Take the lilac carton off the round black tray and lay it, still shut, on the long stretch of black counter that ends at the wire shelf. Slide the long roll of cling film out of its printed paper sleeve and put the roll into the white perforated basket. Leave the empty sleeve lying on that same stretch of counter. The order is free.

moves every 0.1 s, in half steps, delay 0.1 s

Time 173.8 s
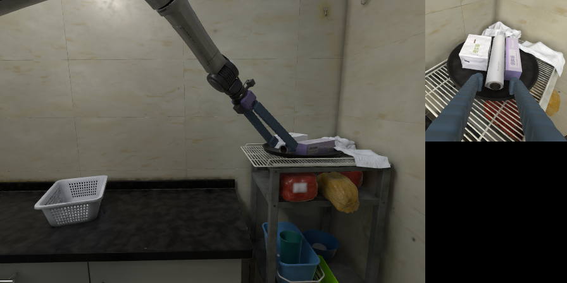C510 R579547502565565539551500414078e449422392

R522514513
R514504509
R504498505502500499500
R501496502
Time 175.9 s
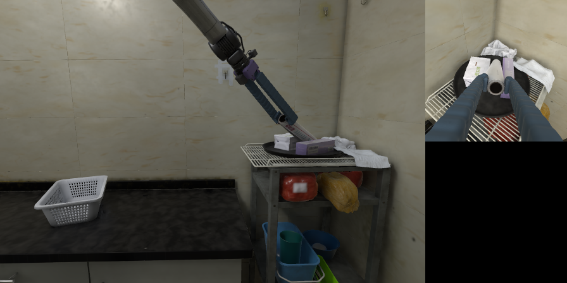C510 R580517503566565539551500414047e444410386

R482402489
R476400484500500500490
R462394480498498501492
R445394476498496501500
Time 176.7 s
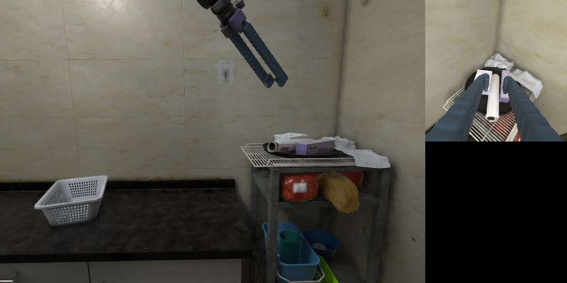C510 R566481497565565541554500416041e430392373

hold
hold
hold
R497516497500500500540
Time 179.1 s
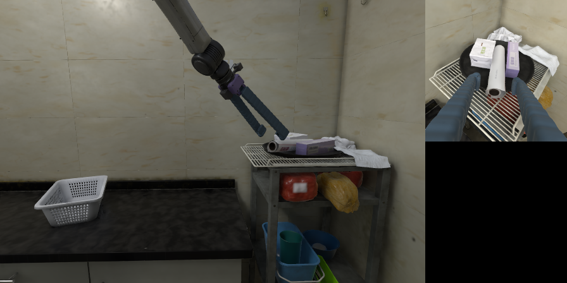C510 R565535495563565542556500417092e440405383

R529536518
R523532514
R520528514
R516526510
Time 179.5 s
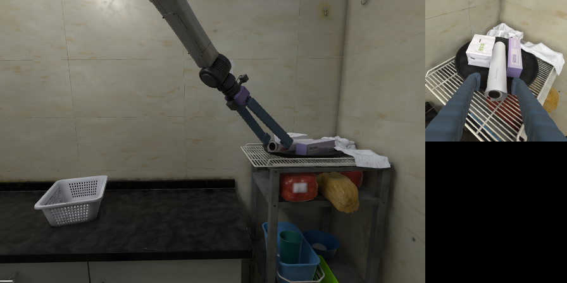C510 R571544499564565542555500416092e445413388

R512518508
hold
hold
hold
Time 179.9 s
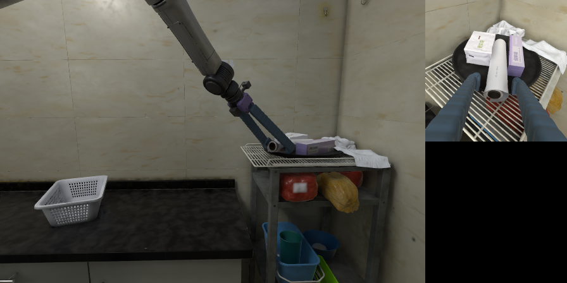C510 R573548500564564542555500416092e447418390

R501498502500500500460
R500498500500500500460
R498500501500500500460
R497500503500500500490
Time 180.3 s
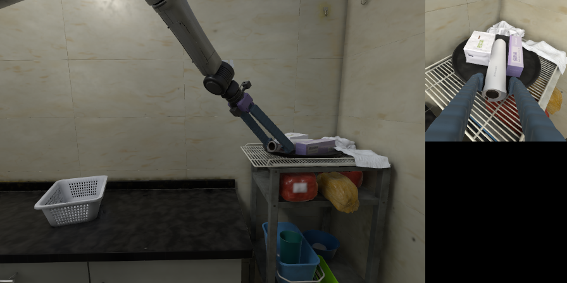C510 R573548500564564542555500416062e447418390

R500500503500500500490
R498500501501498502490
R500500500500500500490
R500500500500500500490
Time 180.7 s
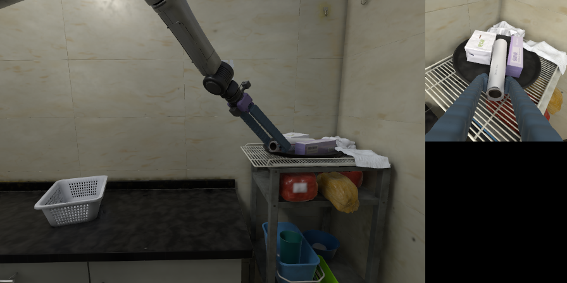C510 R573548500564564542555500417047e447418390

R500500500500500500490
hold
hold
hold
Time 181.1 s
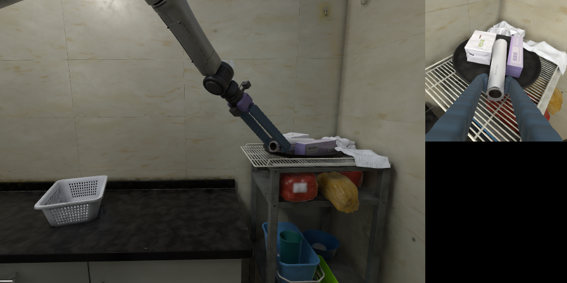C510 R573548500564564542555500417047e447418390

hold
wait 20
R505476503
R511452506
R511432506
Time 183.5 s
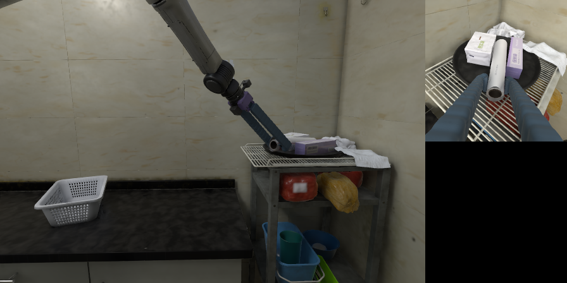C510 R574545501564564542555500417047e447417389

R514424509
R516418512
R516412512
R518406511
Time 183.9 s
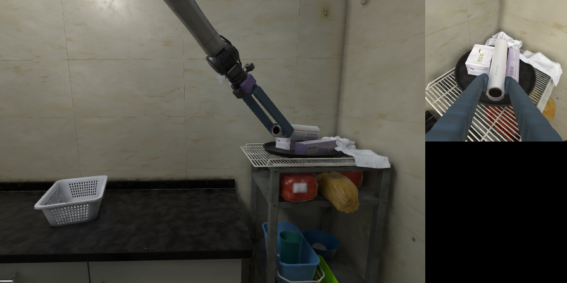C510 R577530503564565542555500416047e445413387

R519406513
R516406510
R510404505
R503400500500500500500
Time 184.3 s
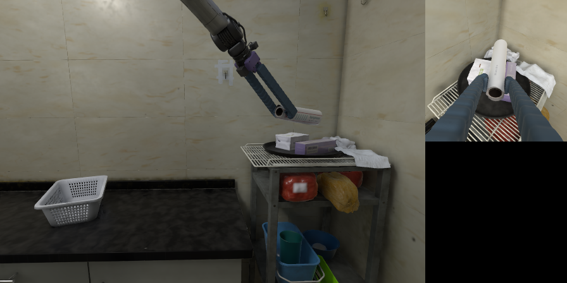C510 R580510505563565542555500417047e444410384

R497394497500500503500
R486390493497498505500
R475390490497498505500
R457402490497496505500
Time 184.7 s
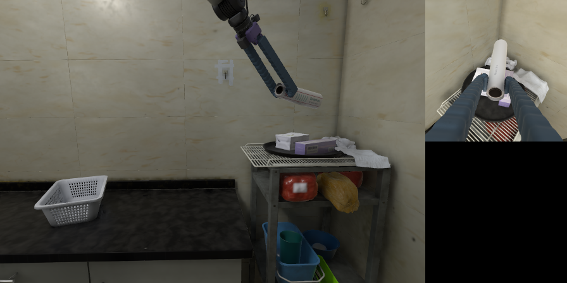C510 R578487504561568541556500417047e442405381

R433418490494492505500
R400442489494486505500
R374472493495480507500
R362496493495476507500
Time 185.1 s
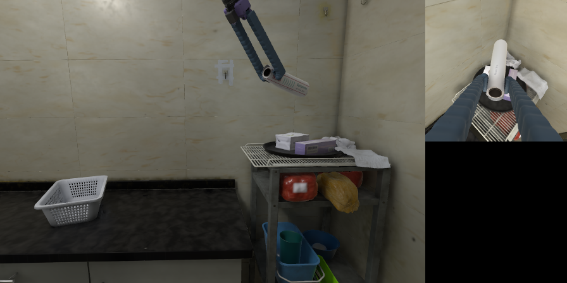C510 R561473502555572542562499421047e434396376

R359504496494476508500
R359510496494476508500
R360512497494476508500
R360516497491476508500
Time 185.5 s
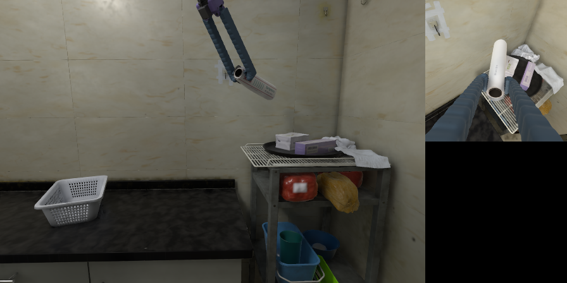C510 R530475501545575548574498433047e419382365

R361518496491478508500
R361524499491478508500
R361524496491478508500
R363530495488480508500
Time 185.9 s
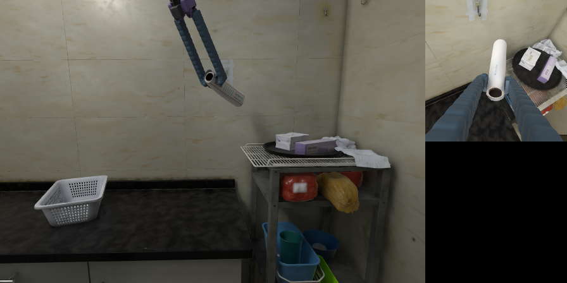C510 R499480500535579550584497446047e407374358

R364534496488480508500
R363536498488480505500
R363536495488480505500
R366538495487482506500
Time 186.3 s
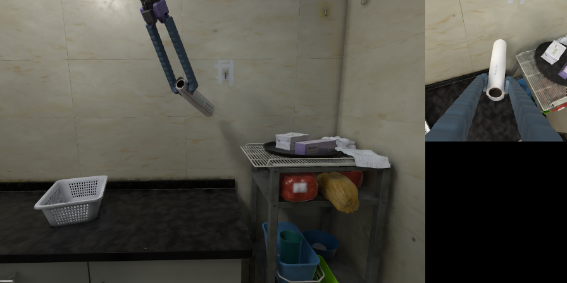C510 R469487499527584547591494459047e397371355

R367540496488482508500
R364540496488480508500
R363538495488480508500
R366538495487482506500
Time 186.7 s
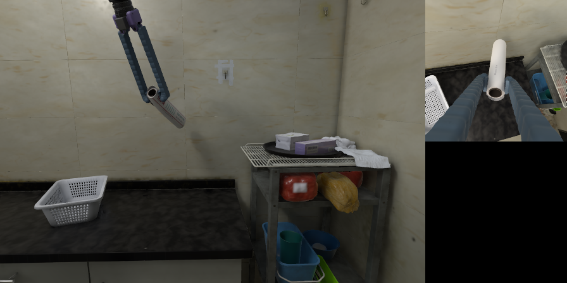C510 R440497498519589542596494471047e389369356

R367540496487482506500
R367538496490482506500
R366538495490482506500
R364538493490482506500
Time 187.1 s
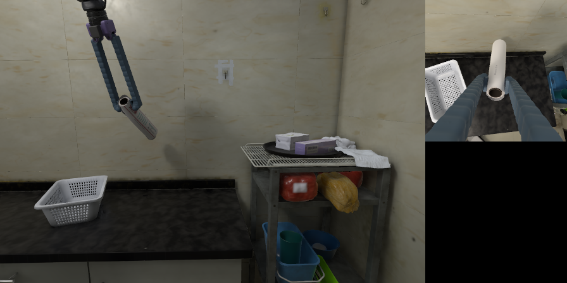C510 R410506497512593535598493484047e382370360

R364538496488480508500
R366538495488480508500
R366538495488482508500
R370536497490484506500
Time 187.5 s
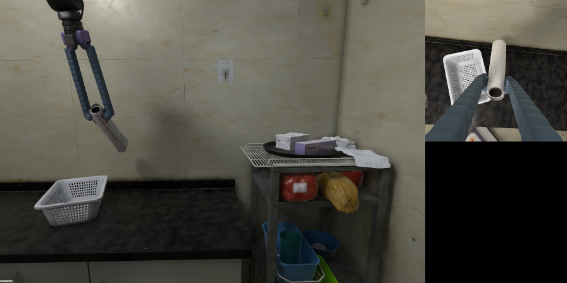C510 R377516496505596526600495499047e371374368

R378534497490484506500
R394530494491484505500
R411524495494486505500
R432516495495490507500
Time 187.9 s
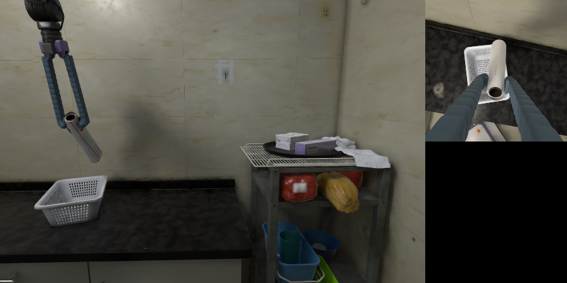C510 R355522496502598520599496510047e364377374

R456510498497494505500
R476504500
R490500498
hold
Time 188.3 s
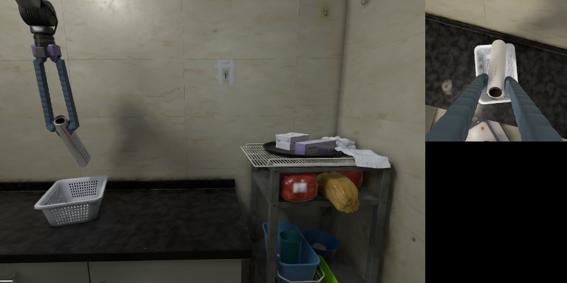C510 R346525495499599517599499513047e361380378

R503494497500500503500
hold
hold
hold
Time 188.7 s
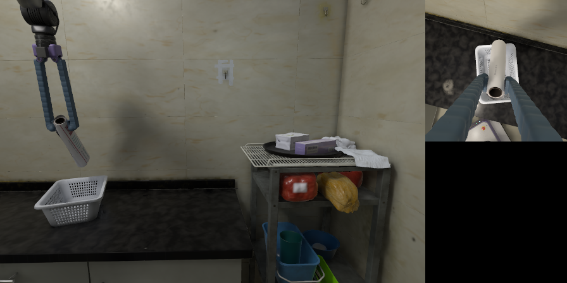C510 R346525495498599517599500513047e361380378

hold
R502502499497494497500
R502508499492486494500
R501514502485478489500
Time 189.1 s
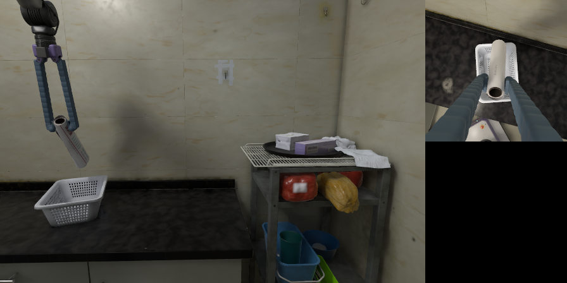C510 R346526495499599515599499517047e361381379

R503518500480472486500
R503524500478468484500
R502526499478466484500
R500524497477464483500
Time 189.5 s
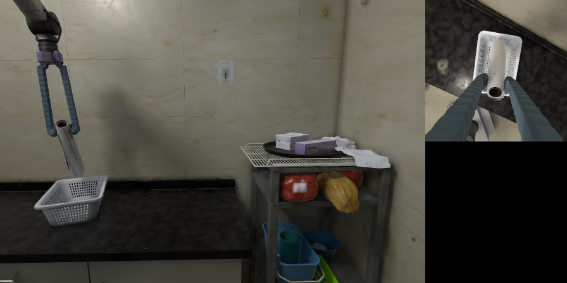C510 R347531495508600500592493538047e356391392

R503524497479464481500
R503524500479464481500
R504522499477464483500
R504524499476466481500
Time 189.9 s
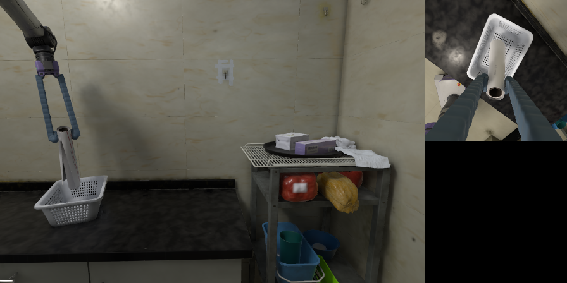C510 R347537495523596486577491563047e348405406

R504526499476466481500
R502524499477466483500
R502522499480466483500
R503528497481472485500
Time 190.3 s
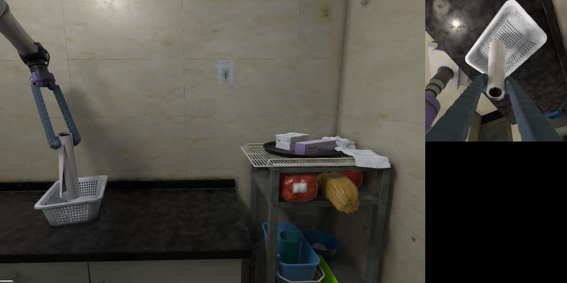C510 R347543496539589477558496582047e337423417

R502536499487478488500
R503546500492488494500
R503546497497496497500
R503542497
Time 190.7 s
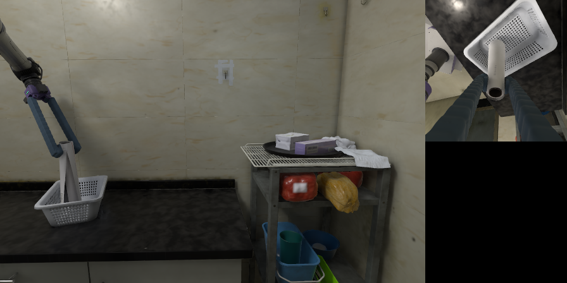C510 R347552495549583475546500589047e330436422

R502534499
R502526499
R502522499
R500514500
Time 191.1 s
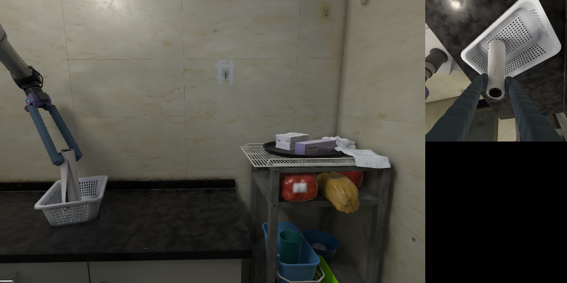C510 R348559495550583475546499589047e329439424

hold
hold
hold
hold
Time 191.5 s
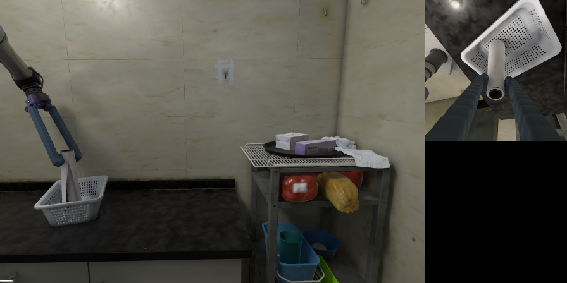C510 R347560496550583475546499589047e328440424

R502504499501500502500
hold
hold
hold
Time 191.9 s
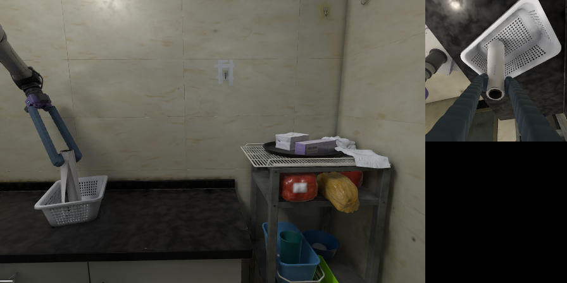C510 R347560496549583475546499589047e329439424

hold
hold
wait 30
R502496499
hold
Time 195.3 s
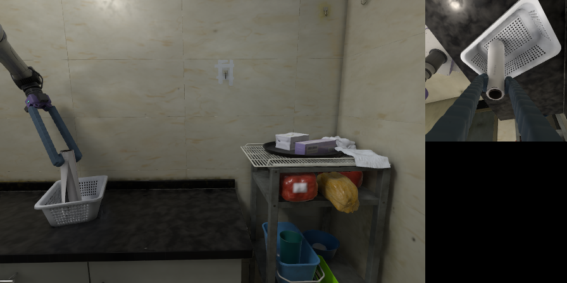C510 R347560496549583476546499589047e329439424

hold
R502496499500500500500
hold
hold
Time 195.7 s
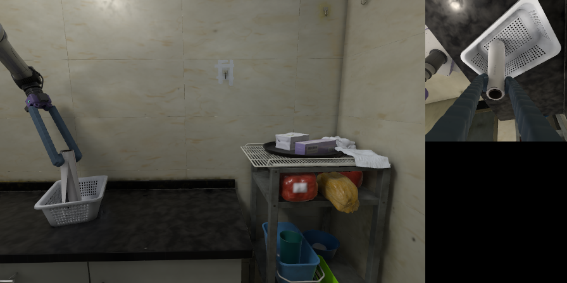C510 R347560496549584476546499589047e329439424

hold
R502498499500500500525
hold
hold
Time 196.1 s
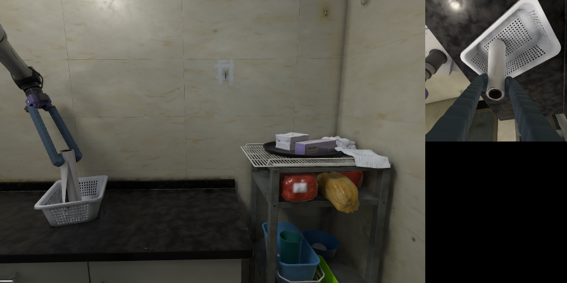C510 R347560496549584476546499589052e329439424

hold
hold
hold
hold
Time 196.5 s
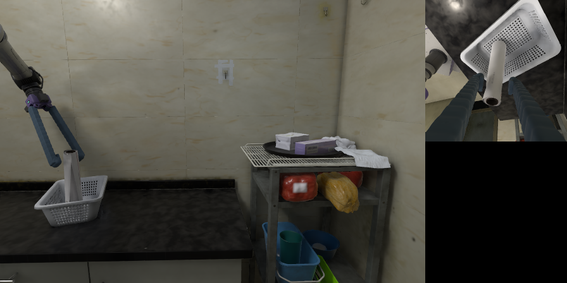C510 R347560496549583475546499589072e329439424

R500498497504500507500
R502502496507500518500
R503496497514500528500
R502494499517500535500
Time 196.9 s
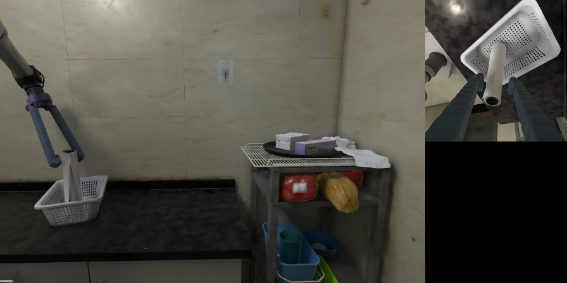C510 R347561495545586477546500589072e332434422

R497490497520500541500
R496490498522500544500
R497488500522500544500
R499488498520500541500
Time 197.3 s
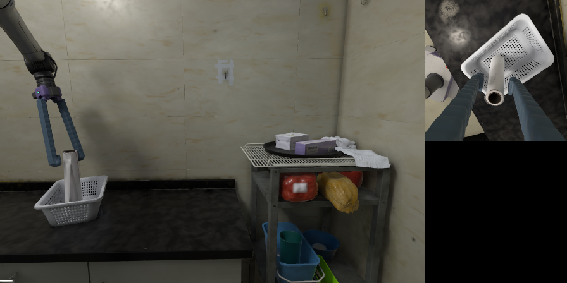C510 R347561495520598491545499589072e347410410

R500490500515500535500
R500492500512502529500
R498494501510502521500
R500494500506500513500
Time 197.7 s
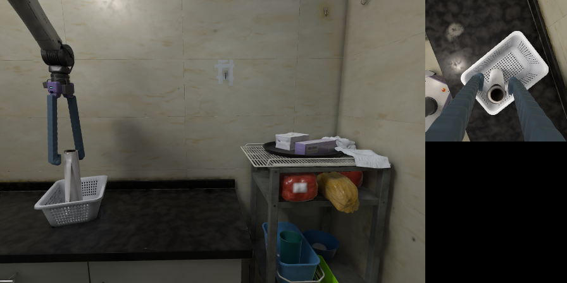C510 R346559495494600503546500589072e361397400

hold
R502498499500500503500
hold
hold
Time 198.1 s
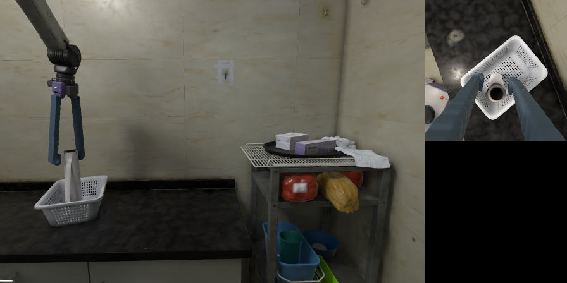C510 R346559495487599506546500589072e365395398

hold
hold
hold
hold
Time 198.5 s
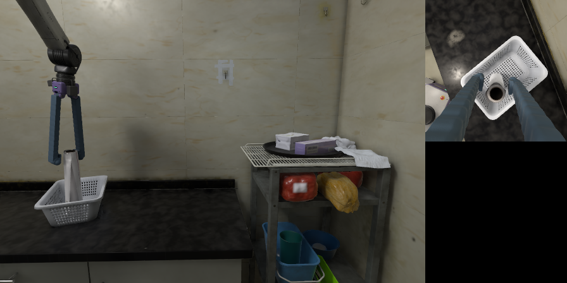C510 R346559495487599506546500589072e365395398

hold
hold
R516498494
R529500491
R533502490
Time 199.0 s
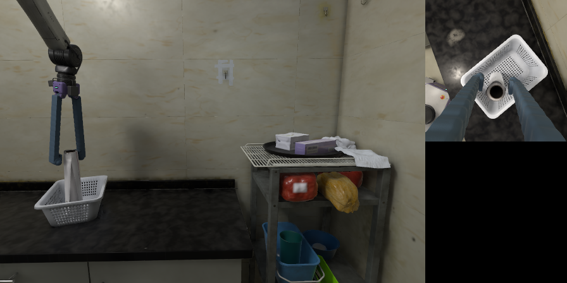C510 R348559495488599506546500589072e366395398

R529500491
R516500494
hold
hold
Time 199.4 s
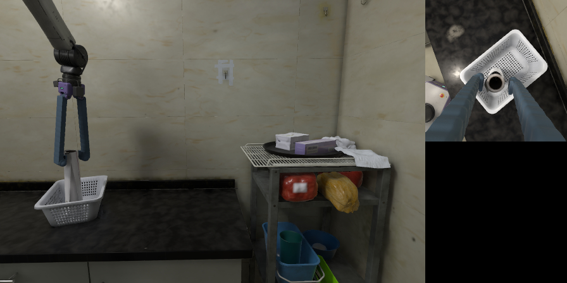C510 R353560493487599506546500589072e369394397

hold
R502496499500500500476
hold
hold
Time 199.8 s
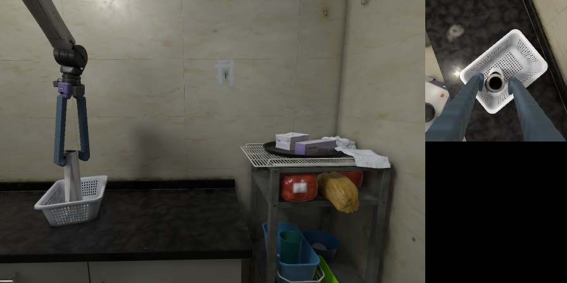C510 R353560493487599506546500589065e368394397

hold
hold
hold
hold
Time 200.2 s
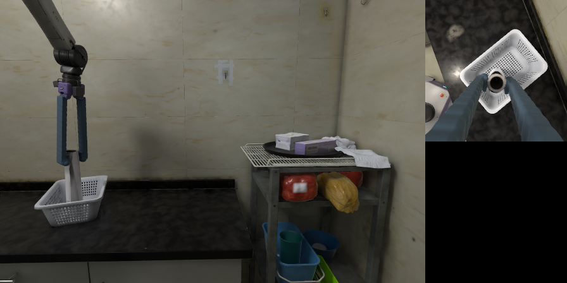C510 R353560493487599506546500589048e368394397

R500484497
R500468497
R502452499
R502448499
